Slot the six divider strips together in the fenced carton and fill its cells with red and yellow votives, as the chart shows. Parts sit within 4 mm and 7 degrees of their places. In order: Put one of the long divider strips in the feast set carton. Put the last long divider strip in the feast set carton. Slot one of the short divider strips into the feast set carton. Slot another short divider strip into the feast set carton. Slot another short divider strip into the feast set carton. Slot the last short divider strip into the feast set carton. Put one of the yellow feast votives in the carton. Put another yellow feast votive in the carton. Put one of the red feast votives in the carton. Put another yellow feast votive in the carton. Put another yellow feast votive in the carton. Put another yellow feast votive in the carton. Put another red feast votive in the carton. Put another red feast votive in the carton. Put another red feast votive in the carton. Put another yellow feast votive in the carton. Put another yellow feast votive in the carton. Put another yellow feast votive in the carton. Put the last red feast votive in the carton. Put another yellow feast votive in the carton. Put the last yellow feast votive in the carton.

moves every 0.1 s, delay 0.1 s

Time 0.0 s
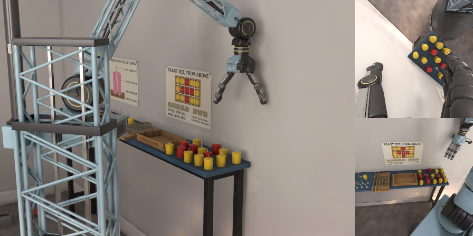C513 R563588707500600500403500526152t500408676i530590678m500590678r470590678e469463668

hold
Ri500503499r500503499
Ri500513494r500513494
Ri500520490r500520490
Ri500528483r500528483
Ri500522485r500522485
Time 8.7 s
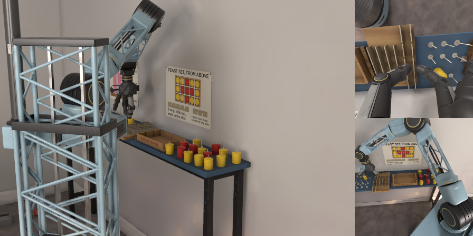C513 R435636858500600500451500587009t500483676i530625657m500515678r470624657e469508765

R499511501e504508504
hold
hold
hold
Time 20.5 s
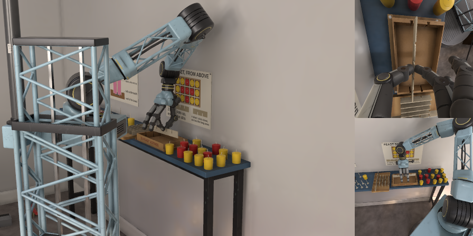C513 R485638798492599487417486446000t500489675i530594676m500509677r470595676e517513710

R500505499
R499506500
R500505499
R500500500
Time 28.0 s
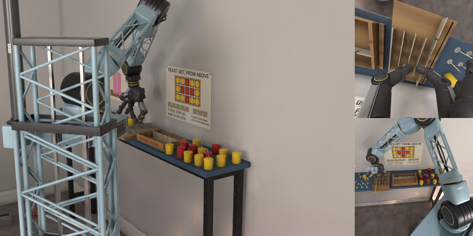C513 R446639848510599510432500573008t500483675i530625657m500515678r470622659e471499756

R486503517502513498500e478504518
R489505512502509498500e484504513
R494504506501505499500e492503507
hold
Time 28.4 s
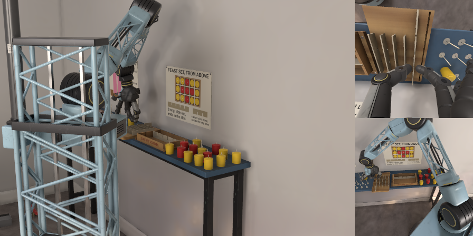C513 R441641853514599509444500583008t500483675i530625657m500515678r470622659e465501761

hold
hold
hold
R500500500499500502500
R499500500497500504500
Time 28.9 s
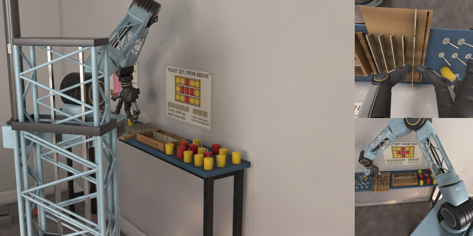C513 R441641853514599509444500583008t500483675i530625657m500515678r470622659e464501762

R499500500495499507500
R498500499494499509500
R499500499495500507500
R499500500497500505500
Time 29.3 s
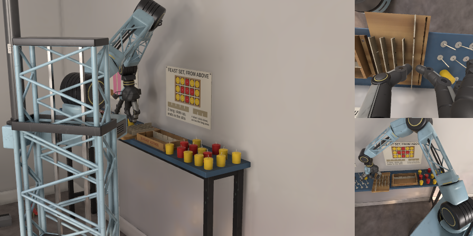C513 R441641853505600503443500582008t500483675i530625657m500515678r470622659e470505762

hold
hold
hold
hold
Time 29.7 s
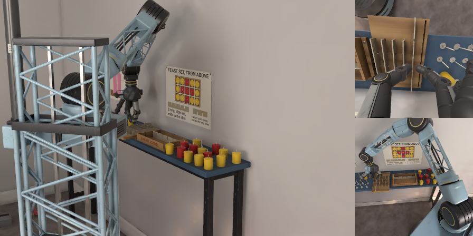C513 R440641853500600501443500582008t500483675i530625657m500515678r470622659e473508762

hold
R500505499499500501500
R500510499
R501513500500501500500
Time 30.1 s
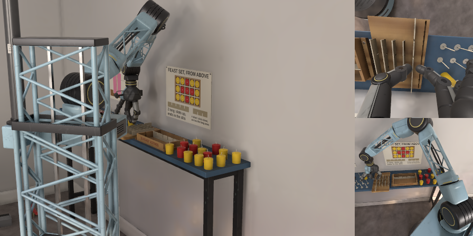C513 R441643853500600500443500582008t500483675i530625657m500515678r470622659e474509763

R500513500t500501500m500498500r500503497
R500511500500500500500t500504500m500495500
R501508500m500495500
R500503500t500504501m500495500r500503497
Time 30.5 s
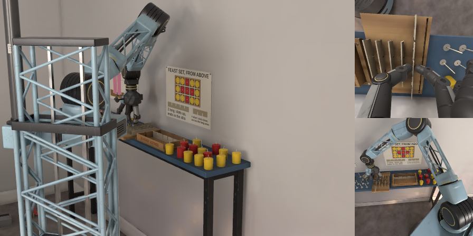C513 R441647853500600500444500583004t500485675i530625657m500512678r470622660e473511764

Rt500504501m500495500
Rt500502499i500499501m500495498r500503497
Rt500508496i500495505m500486493r500500499
Rt500513493i500493506m500477488r500496503
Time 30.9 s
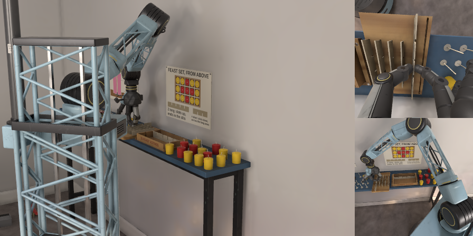C513 R440648853500600500444500583000t500487676i530624657m500510679r470621661e473511765

Rt500515492i500493506m500477487r500494505
R500499500t500515493i500492506m500476488r500494504
R500491500i500492506r500496503
R500481499i500492506m500476488r500496502e502491492
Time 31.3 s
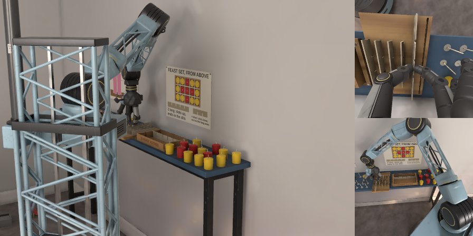C513 R440647853500600500444500583000t500488675i530615665m500508678r470611668e473512765

R502469496500497500500i500492505r500495503e505485486
R506464491500494501500i500492505
R510472485500489501500i500494504r500494504
R513486479500485501500i500493504r500494503
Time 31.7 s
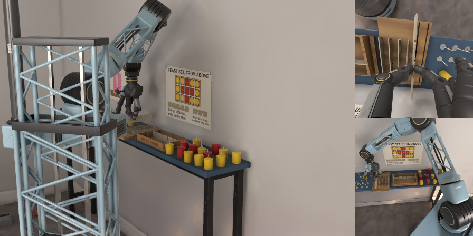C513 R442634850499600501439499579000t500488675i530606671m500508678r470607671e475505759

R514496476500483502500i500496502
R515498476500482502500
R515500476500482502500i500498501r500496502e523500478
R515501476501482502500e524501477
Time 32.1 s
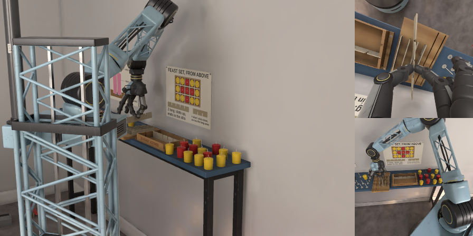C513 R449632839497600501418497557000t500488675i530601674m500508678r470600674e485501747

R515501476501482502500i500497501r500495502
R515500476500482502500
R514500476500483502500
R515500476500483502500i500497501r500499500
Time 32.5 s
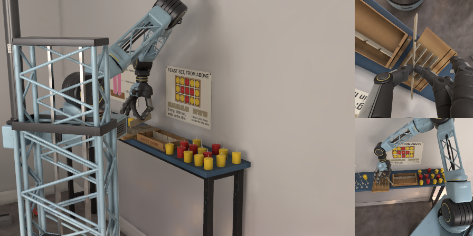C513 R454632830494600502407494536000t500488675i530597675m500508678r470595676e492501739

R515500476500482502500
R514501476500482502500e521506476
R515501476500483501500e520506476
R515501476500483502500
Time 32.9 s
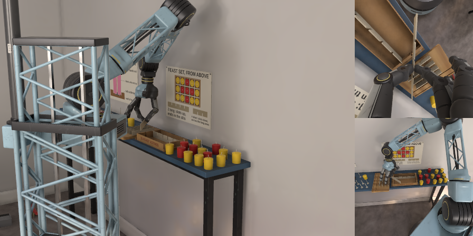C513 R461632819491600501401491510000t500488675i530595676m500508678r470595676e500502729

R514500477501482502500
R514500476501482502500
R514500476500482502500
R515501476500482502500
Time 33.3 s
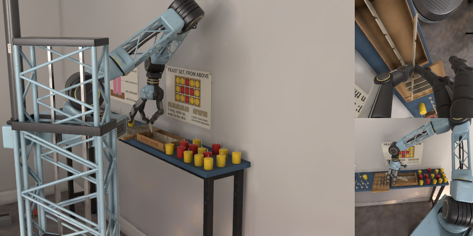C513 R467632809489599500402489483000t500488675i530595676m500508678r470595676e508504718

R515501477500483501500
R514501476500483501500e515509475
R513503478500483502500
R513506479500484502500
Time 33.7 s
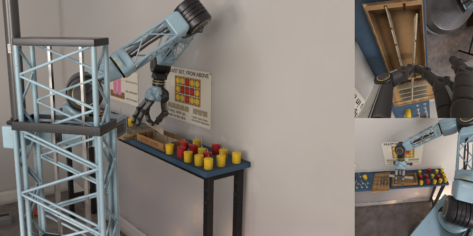C513 R473632799487599498410488457000t500488675i530595676m500508678r470595676e514507707

R510508485500489501500
R505510491500494501500
R502507496500497500500
hold
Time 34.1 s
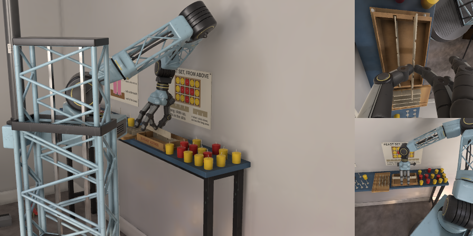C513 R477636793486599497418487444000t500488675i530595676m500508678r470595676e519512700

hold
R500500500
hold
hold
hold
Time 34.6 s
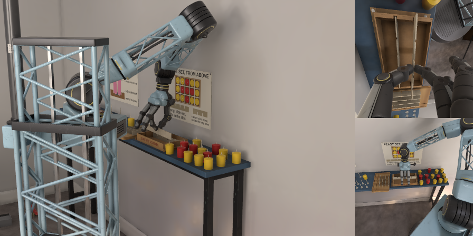C513 R477636793487599497418487444000t500488675i530595676m500508678r470595676e519511701

R500501500
R500503499502500500500
R499505499
R500506499
R500506501
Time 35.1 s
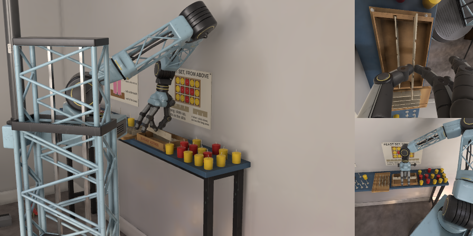C513 R477638792487599498418488444000t500488675i530595676m500508678r470595676e519512700

R500505500
R501504499
R501504499
R501503499499500499500
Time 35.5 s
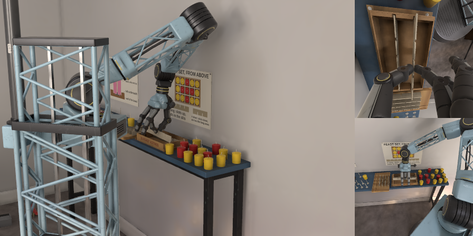C513 R477640793487599498418488444000t500488675i530595676m500508678r470595676e520513701

R500504499498500499500
R499505501498500499500
R500505501498500499500
R500505501
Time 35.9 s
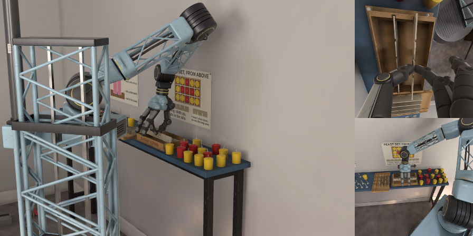C513 R477642792488599496418488444000t500488675i530595676m500508678r470595676e519513703

R499506500499500500500
R500506500498500500500
R500506501498500501500
R500505501e505510502
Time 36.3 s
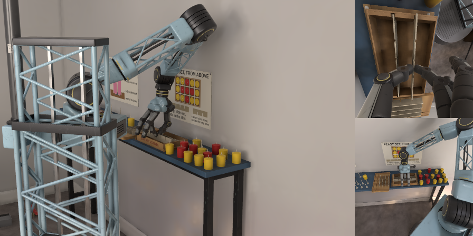C513 R477644793488599494418487444000t500488675i530595676m500508678r470595676e519514706

R500505500499500502500t500512495m500481491e505510501
R500505500499500502500t500505498m500492497e504508501
R500506501498500502500t500499500m500500501
R500505501m500501500
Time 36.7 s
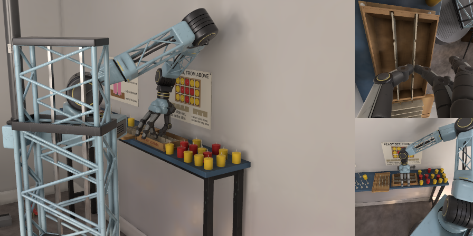C513 R477646793485599492418483445000t500488675i530595676m500509678r470595676e521518706

R500503500499500501500
Rt500499500m500500499
Rt500497500m500502499
Rt500493500i500508496m500506499r500509496
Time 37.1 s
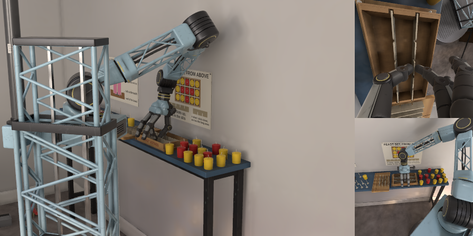C513 R477648793484598490419481445001t500486675i530595676m500511678r470595676e522520707

Rt500493500i500517491m500507499r500519490
Rt500496500i500517490m500505500r500520489
Ri500516489r500517488
R500498500t500502501i500516488m500499501r500514489
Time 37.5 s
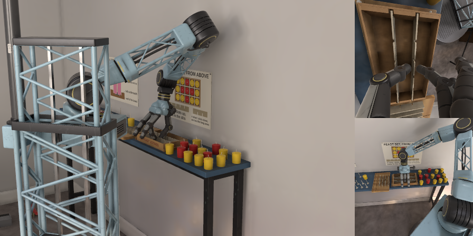C513 R477648793484598490419481445013t500480675i530609669m500517677r470611668e522520707

R500489500t500501500i500512491m500498500r500508493
R499482502500502500500t500507498i500502498m500490497r500504496
R494483509500508499500t500501500i500502498m500499500r500503497
R490489517500514498500t500505498i500499501m500493497r500499501
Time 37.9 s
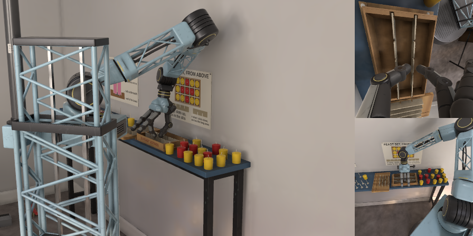C513 R477643793484598491417481447006t500483675i530622659m500512677r470622659e520516707

R487495521500517498500t500499501i500503498m500503502r500502498e489492519
R487498522499518497500r500501499e489493521
R487499522500518497500i500501499m500504502
R486500523500518497500
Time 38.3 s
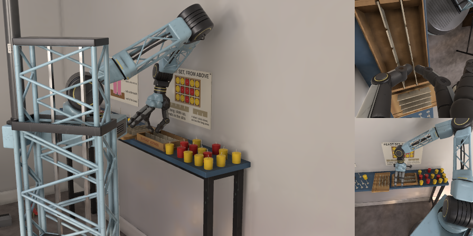C513 R471641803485599494406484470007t500484675i530625657m500514678r470624658e514512716

R486500522500518498500
R486499522500518498500
R487499521500518497500
R486499522500518497500e483493521
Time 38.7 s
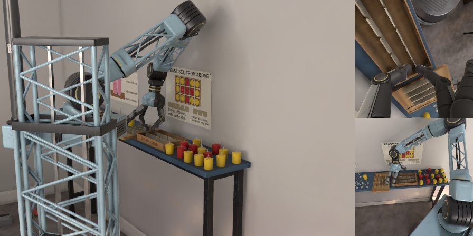C513 R466641811487599496401487494008t500483676i530624657m500515678r470624657e509510723

R486500522500518497500e484495521
R487499522500518497500
R487499522500518498500
R486499523500518498500
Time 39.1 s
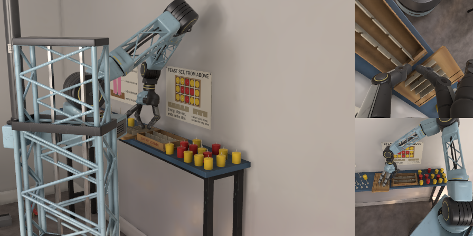C513 R460641822491600499404491525008t500483676i530624657m500515678r470624657e499506736

R487500522500519497500
R486499522500518497500
R486499522500518497500
R486500522500518497500e480499520
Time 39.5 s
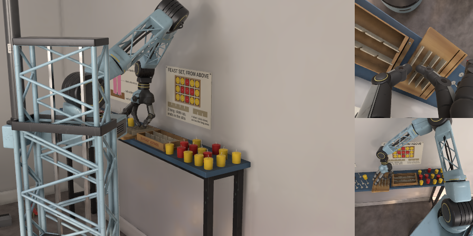C513 R454641831494600500412495548008t500483676i530625657m500515678r470624657e492505743

R485499523501518497500
R487499523501518497500
R487499521500517498500
R488499519500516498500
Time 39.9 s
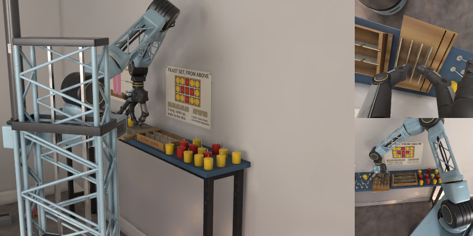C513 R449641840498600500429498570008t500483676i530625657m500515678r470624657e483504752

R491499515500512498500
R493499510500507499500
hold
R500500500501501500500
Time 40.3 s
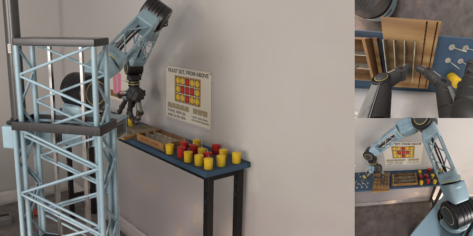C513 R444641847500600500443500582008t500483676i530625657m500515678r470624657e476505758

R500500500
hold
hold
hold
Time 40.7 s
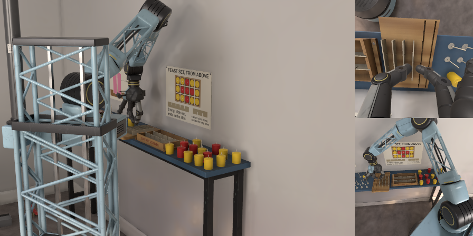C513 R444641847500600500444500583008t500483676i530625657m500515678r470624657e476505758

R500505500
R500511500499499500500
R500514500
R500513500t500502500m500498500
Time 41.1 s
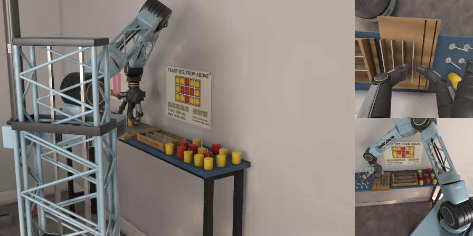C513 R444643847500600500444500583008t500483676i530625657m500515678r470624657e476506759

R501510500t500505500m500495500
R501507500m500495500
R500504500t500505500m500495500
Rt500501500m500499500
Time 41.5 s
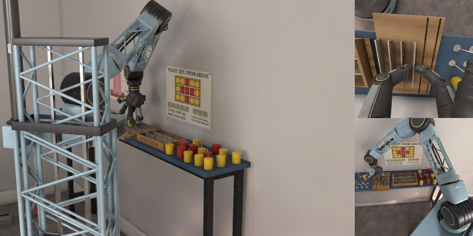C513 R444648847500600499443500582002t500486676i530625657m500511678r470624657e476509761

Rt500504498i500498502m500493497r500498502
Rt500509496i500493506m500486493r500493506
Rt500512494m500482490
Ri500492506m500483492r500492506
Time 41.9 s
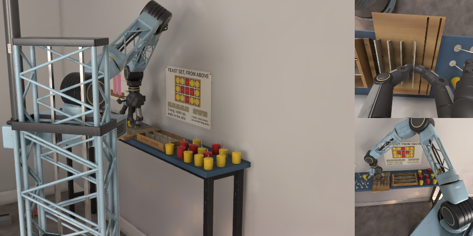C513 R444648847500600500443500582000t500488675i530619662m500509677r470619662e476509761

R500498500t500512495i500492506m500483492r500492506e502500499
R500490500i500492506r500492506e502496495
R501480498i500492505r500492505e501489491
R507472489501500500500i500492505m500482492r500492505e503480481
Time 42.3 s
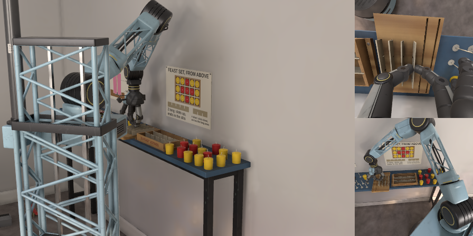C513 R444645847500600500443500582000t500488675i530611668m500509677r470611668e476508760

R515471479502500499500t500511495i500492505r500492505e507473470
R524480467504501499500i500492505r500492505
R530492459504500500500i500493504r500493504
R533499455504500500500
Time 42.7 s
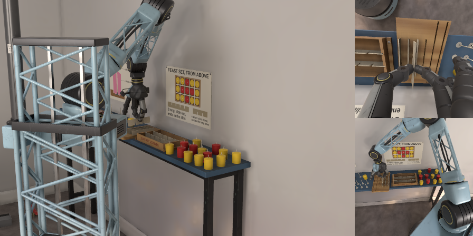C513 R452635837501600505444497583000t500488675i530602673m500509678r470602673e478497749

R534500455504500500500
R532500455504500499500e511479459
R532500454504500499500i500499500r500498501
R532500456504500500500
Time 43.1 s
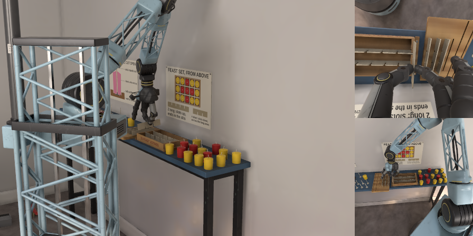C513 R466635817502599512443492582000t500488675i530599675m500509678r470599675e483487731

R529500459503500500500i500498500
R523500469502500499500i500497501
R515500480
R507500491501500500500
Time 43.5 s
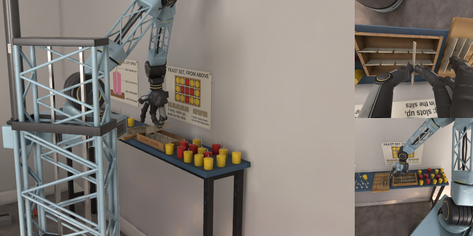C513 R478635801503599517443488581000t500488675i530596676m500509678r470597676e485479715

hold
hold
hold
R500500500
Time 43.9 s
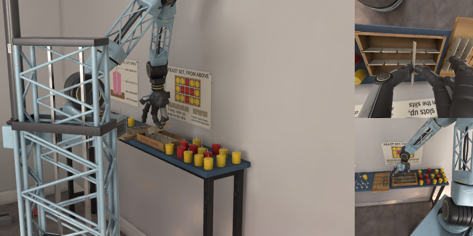C513 R478635801503598517443487581000t500488675i530595676m500509678r470597676e485479714

hold
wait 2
R500502499
R499504498
R498505498
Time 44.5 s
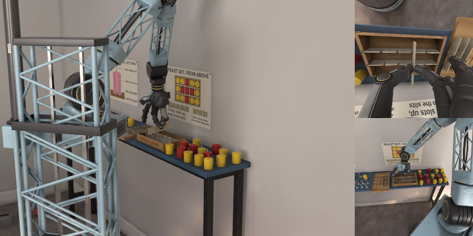C513 R478636800503598517443487581000t500488675i530595676m500509678r470597676e485479714

R499505499
R500506499
R500506499
R499505499500500501500
